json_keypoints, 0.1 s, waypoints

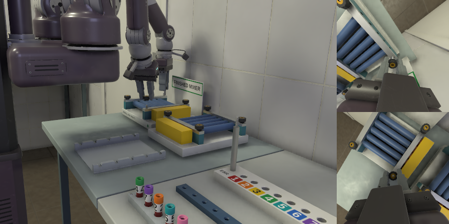R 334 79 118, 29 28 -92, 71 -71 0, 25. L 501 245 105, 0 -1 -100, 74 68 0, 25. Base. Camera -159 -872 339, 51 82 -25, 86 -52 3
{"right": {"points": [299.3, 45.3, 227.8, 317.8, 94.5, 117.7, 349.3, 62.9, 117.9]}, "left": {"points": [500.4, 246.2, 225.4, 517.1, 260.4, 105.4, 484.3, 230.2, 105.5]}, "base": [0.0, 0.0, 0.000]}

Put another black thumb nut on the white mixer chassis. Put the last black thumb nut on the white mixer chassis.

{"right": {"points": [299.2, 45.6, 218.3, 326.8, 86.5, 108.5, 340.9, 72.4, 108.6]}, "left": {"points": [500.4, 247.4, 225.2, 508.3, 253.2, 105.2, 493.2, 239.3, 105.3]}, "base": [-0.2, 0.0, 0.000]}
